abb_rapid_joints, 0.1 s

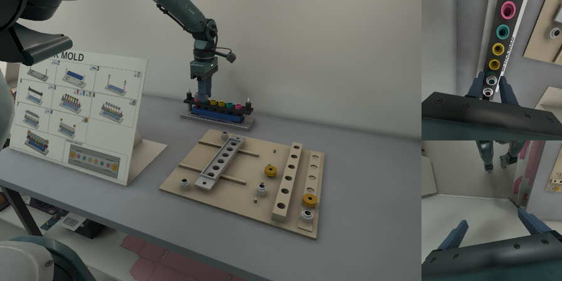R joints -39 137 81 111 -46 101 -110, 317 -153 492, 0 0 -100, 0 100 0, 110. L joints 43 95 -96 50 -47 56 -79, 160 767 83, 0 0 -100, -33 -94 0, 34. Torso joints 490. Base. Camera 246 -42 425, -7 84 -54, 100 8 0
T_ROB_R: MoveAbsJ [-39.2,137.5,81.5,111.4,-45.7,100.7,-109.6], vmax, fine, tool0;
T_ROB_R: g_MoveTo 110.0;
T_ROB_L: MoveAbsJ [42.6,95.1,-95.8,49.8,-46.8,55.6,-79.0], vmax, fine, tool0;
T_ROB_L: g_MoveTo 33.7;
Set_torso [490.4];
Set_base [0.0,0.0,0.0];

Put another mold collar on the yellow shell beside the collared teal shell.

T_ROB_R: MoveAbsJ [-39.2,137.4,81.5,111.5,-45.7,100.7,-109.6], vmax, fine, tool0;
T_ROB_L: MoveAbsJ [43.0,98.5,-92.9,54.2,-50.5,56.6,-76.2], vmax, fine, tool0;
Set_base [-0.1,-0.2,0.0];
